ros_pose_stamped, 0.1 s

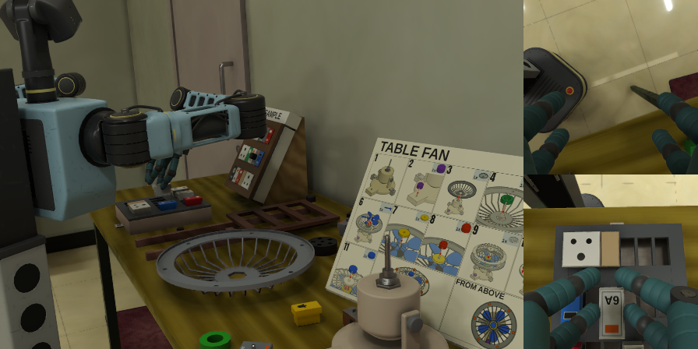R 361 11 109, -40 24 -88, 51 86 0, 11, tips 19 -16 130, 19 11 128, -19 19 130, -19 -17 131. L 293 313 149, -17 20 -97, 77 64 0, 77, tips 19 47 131, 19 -46 131, -19 -47 131, -19 47 131. Base. Camera -726 -1148 481, 78 58 -23, 59 -81 -6
right_pose: {position: {x: 0.3613, y: 0.0113, z: 0.1092}, orientation: {x: -0.256, y: -0.936, z: -0.063, w: 0.233}}
right_gripper: {position: 0.0106}
right_thumb: {thumb_x: 0.0186, thumb_y: -0.0157, thumb_z: 0.1295}
right_index: {index_x: 0.0186, index_y: 0.0110, index_z: 0.1284}
right_middle: {middle_x: -0.0186, middle_y: 0.0188, middle_z: 0.1305}
right_ring: {ring_x: -0.0186, ring_y: -0.0171, ring_z: 0.1308}
left_pose: {position: {x: 0.2926, y: 0.3131, z: 0.1492}, orientation: {x: -0.421, y: -0.898, z: -0.055, w: 0.119}}
left_gripper: {position: 0.0771}
left_thumb: {thumb_x: 0.0190, thumb_y: 0.0468, thumb_z: 0.1307}
left_index: {index_x: 0.0186, index_y: -0.0465, index_z: 0.1312}
left_middle: {middle_x: -0.0186, middle_y: -0.0465, middle_z: 0.1311}
left_ring: {ring_x: -0.0186, ring_y: 0.0468, ring_z: 0.1314}
base: {forward: 0.0000, left: 0.0000, turn_left: 0.000}

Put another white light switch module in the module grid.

right_pose: {position: {x: 0.3601, y: 0.0114, z: 0.1079}, orientation: {x: -0.255, y: -0.936, z: -0.062, w: 0.234}}
right_gripper: {position: 0.0000}
right_thumb: {thumb_x: 0.0186, thumb_y: -0.0057, thumb_z: 0.1259}
right_index: {index_x: 0.0186, index_y: -0.0019, index_z: 0.1223}
right_middle: {middle_x: -0.0186, middle_y: -0.0023, middle_z: 0.1220}
right_ring: {ring_x: -0.0186, ring_y: 0.0040, ring_z: 0.1212}
left_pose: {position: {x: 0.2927, y: 0.3129, z: 0.1493}, orientation: {x: -0.421, y: -0.898, z: -0.055, w: 0.119}}
left_gripper: {position: 0.0770}
left_thumb: {thumb_x: 0.0190, thumb_y: 0.0470, thumb_z: 0.1306}
left_index: {index_x: 0.0186, index_y: -0.0466, index_z: 0.1308}
left_middle: {middle_x: -0.0186, middle_y: -0.0468, middle_z: 0.1311}
left_ring: {ring_x: -0.0186, ring_y: 0.0463, ring_z: 0.1311}
